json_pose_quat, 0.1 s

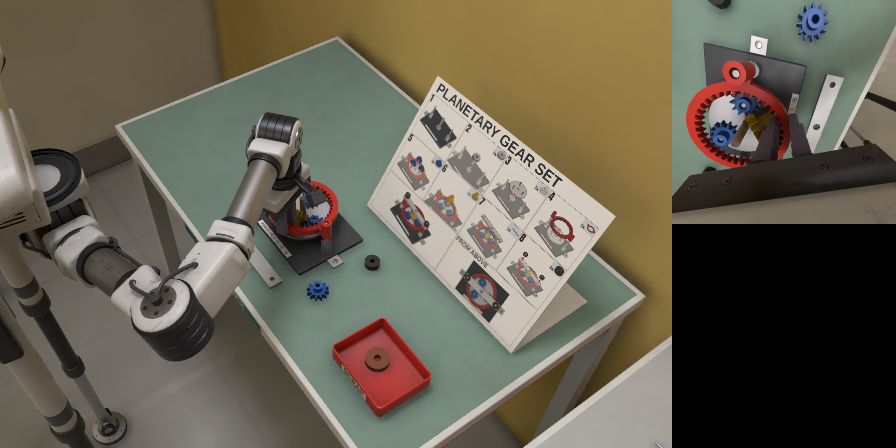R 614 -90 927, 0 0 -100, -84 -55 0, 16. Base. Camera 311 -909 1932, 29 59 -76, 90 -44 0
{"arm": {"position": [0.614, -0.090, 0.927], "rotation": [0.002, 0.879, -0.476, 0.000], "gripper": 0.016}, "base": [0.000, 0.000, 0.000]}

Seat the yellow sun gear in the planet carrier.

{"arm": {"position": [0.616, -0.089, 0.928], "rotation": [0.000, 0.880, -0.476, 0.001], "gripper": 0.000}}
